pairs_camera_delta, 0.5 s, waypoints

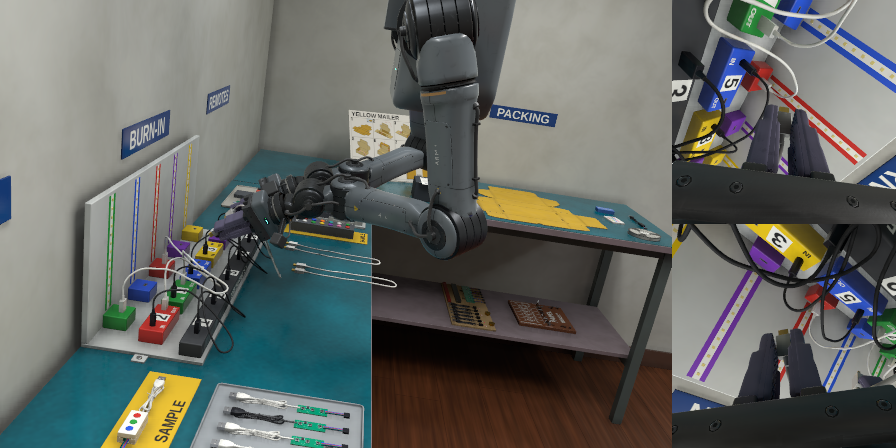R -231 -27 1510, -93 37 5, 30 82 -48, 15. L -245 13 1388, -92 32 22, -39 -73 -56, 15. Base. Camera 605, 14 -94 -30

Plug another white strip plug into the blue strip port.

R: position x=-74 y=+21 z=-30 rotation rx=-36.5 ry=+28.9 rz=-8.4 grip=-15 | L: position x=-73 y=+1 z=-51 rotation rx=+49.3 ry=-18.6 rz=-15.0 grip=-15 | base forward=+0 left=+0 turn_left=+0.0
